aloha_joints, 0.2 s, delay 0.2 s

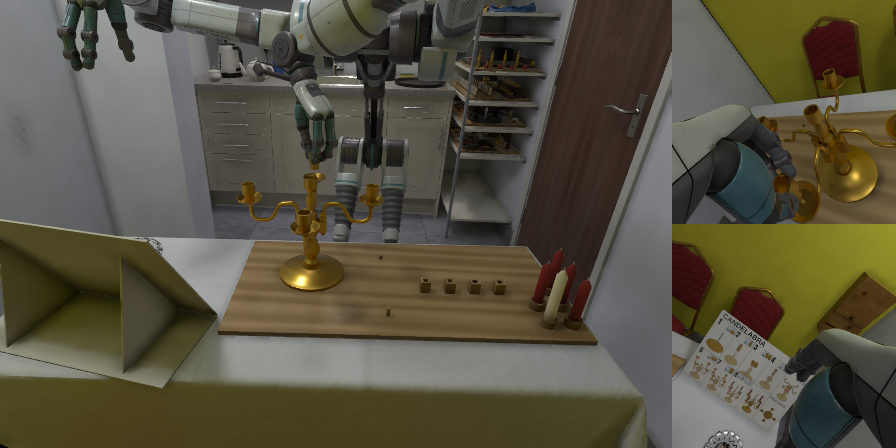R joints 32 97 14 114 89 -72 26, 605 -509 484, 0 0 -100, 100 0 0, 119, tips 21 -14 152, 30 130 154, 6 130 155. L joints 139 3 -110 124 88 -98 164, 487 -103 268, 4 0 -100, -68 -74 -2, 16, tips 21 -39 153, 34 -75 154, 8 -76 154. Torso joints 455. Base. Camera 1419 96 565, -88 -14 -46, -16 99 1
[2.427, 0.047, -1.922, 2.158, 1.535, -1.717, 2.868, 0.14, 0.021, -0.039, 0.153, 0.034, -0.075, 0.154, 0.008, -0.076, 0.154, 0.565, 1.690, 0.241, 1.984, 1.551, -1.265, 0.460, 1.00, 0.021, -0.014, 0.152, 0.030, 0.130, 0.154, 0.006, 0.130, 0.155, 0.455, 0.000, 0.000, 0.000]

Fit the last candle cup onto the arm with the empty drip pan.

[2.418, 0.029, -1.935, 2.153, 1.524, -1.722, 2.882, 0.02, 0.024, -0.065, 0.144, 0.031, -0.063, 0.150, 0.009, -0.064, 0.148, 0.566, 1.690, 0.241, 1.983, 1.550, -1.266, 0.460, 1.00, 0.021, -0.014, 0.152, 0.030, 0.130, 0.154, 0.006, 0.130, 0.155, 0.455, 0.000, 0.000, 0.000]
